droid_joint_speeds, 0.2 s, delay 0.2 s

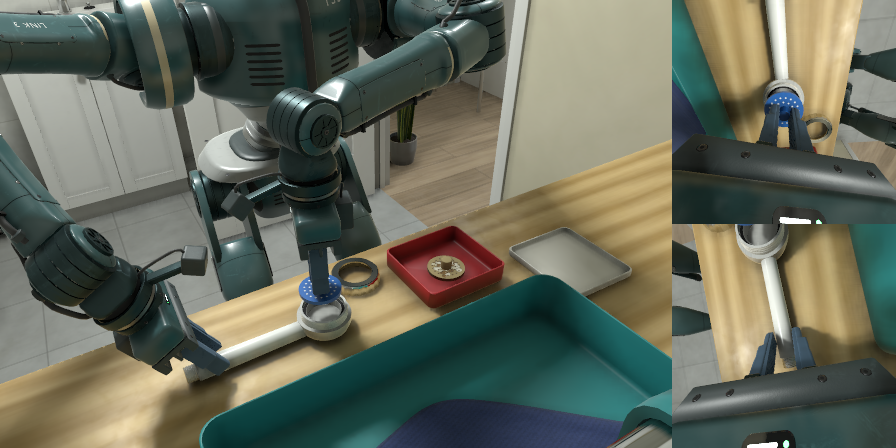R joints -56 126 25 97 147 -47 90, 445 -281 29, 0 50 -86, 100 0 0, 24. L joints 95 -11 -97 66 -82 85 149, 441 -134 83, 0 0 -100, -96 29 0, 14. Torso joints 316. Base. Camera 921 -331 511, -75 35 -56, 45 89 -5

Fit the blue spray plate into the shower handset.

[0.00, 0.00, 0.00, 0.00, 0.00, 0.00, 0.00, 1.00, 0.00, 0.01, 0.00, 0.02, 0.00, 0.00, 0.01, 1.00, 0.000, 0.000, 0.000, 0.00]
